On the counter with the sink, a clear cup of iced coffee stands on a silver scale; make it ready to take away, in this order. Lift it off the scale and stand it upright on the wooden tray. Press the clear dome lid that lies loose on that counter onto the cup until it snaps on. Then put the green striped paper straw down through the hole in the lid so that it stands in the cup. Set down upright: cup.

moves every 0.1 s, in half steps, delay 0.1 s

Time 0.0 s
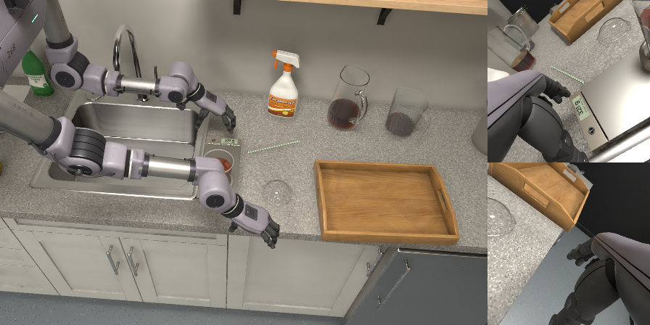C550 R520751400500600500600500494096t515488623i526605624m505606625r484606622l460602603e419679406 L488751500500600500400500506096t515512623i526395624m505394625r484394622l460398603e385691495

hold
R499494496504500500500 L502496499499500498500
R494482491510500498500 L506488498499500496500
R489470483516500498500 L513476495499500492500
R487458479523502498500 L519462493497498488500
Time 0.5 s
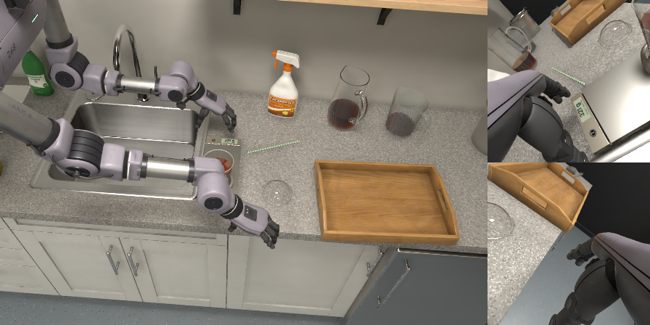C550 R519748399501600506600499494096t515488623i526605624m505606625r484606622l460602603e416681404 L490749500503600499400503506096t515512623i526395624m505394625r484394622l460398603e385691495

R485448474530502499500 L524450490496498484500
R482440471533500498500 L527438492496498480500
R481438467536500499500 L527434492496498478500
R480434465538500498500 L525432492496498478500
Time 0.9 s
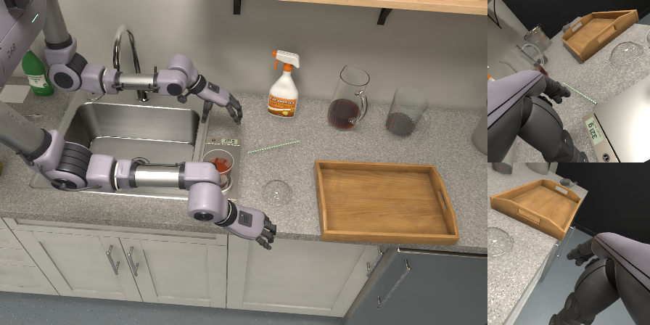C550 R515736394503596528600499493096t515488623i526605624m505606625r484606622l460602603e410685396 L495737498516599497401516505096t515512623i526395624m505394625r484394622l460398603e384691493

R480432465540502497500 L525428492496498478500
R478434466540502497500 L521428494496498478500
R479436468540500497500 L517428495496498478500
R478434466542500497500 L516426496496498478500
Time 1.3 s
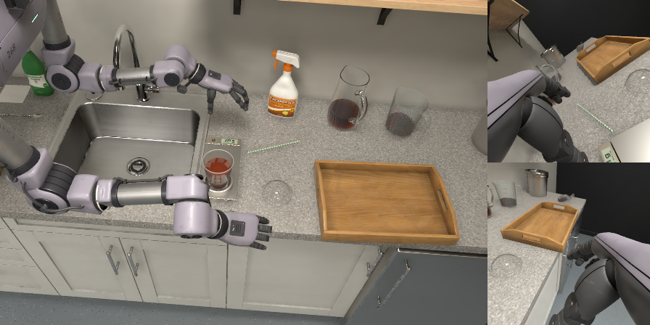C550 R511722388505585552600499492096t515488623i526605624m505606625r484606622l460602603e405687381 L501722496531595494405531502096t515512623i526395624m505394625r484394622l460398603e383691491

R478434466542500497500 L514426497496498478500
R478436466540502499500 L511426500496498478500
R481436467540502499500 L509424501496496478500
R481434467540502497500 L507422502496496478500
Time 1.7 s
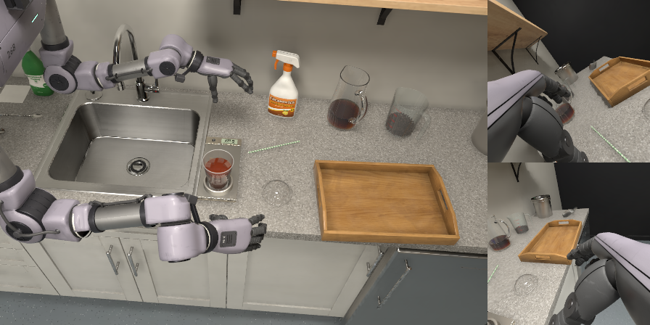C550 R507708382507567574600499491096t515488623i526605624m505606625r484606622l460602603e399685363 L504706496545589492411545500096t515512623i526395624m505394625r484394622l460398603e382691490

R480436465540500497500 L504422500496496478500
R479438468540502497500 L501424504496496478500
R479438468540502497500 L498422505496496478500
R479438469540502497500 L493424505498496479500
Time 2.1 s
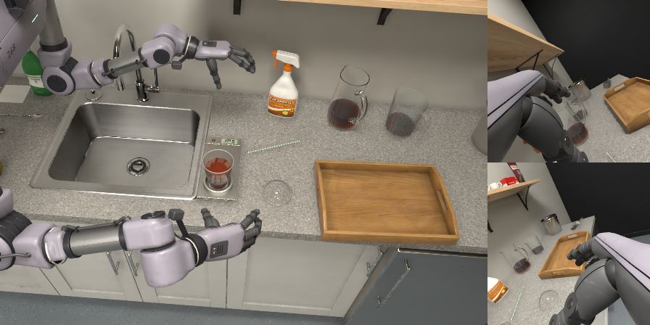C550 R502694377509545589600499490096t515488623i526605624m505606625r484606622l460602603e392679346 L504690497559580491419559495096t515512623i526395624m505394625r484394622l460398603e381690488

R482442471535500497500 L493428505498498479500
R485448474532500498500 L493436505497498482500
R488460481527500498500 L494452507497498486500
R490468485523502498500 L495466504498498490500
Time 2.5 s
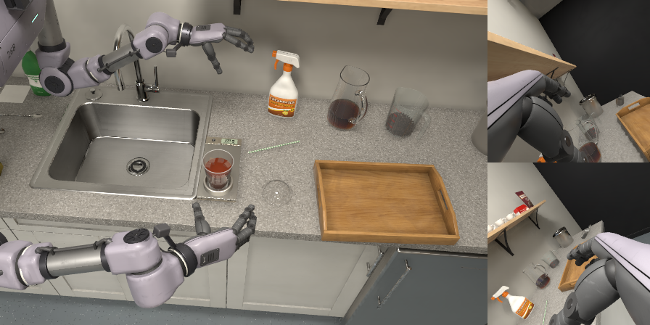C550 R499682372510523597599500490096t515488623i526605624m505606625r484606622l460602603e388672335 L503676498569572491427568493096t515512623i526395624m505394625r484394622l460398603e381690486

R492480490514502499500 L498482501
L498492501499498498500
hold
L500502500
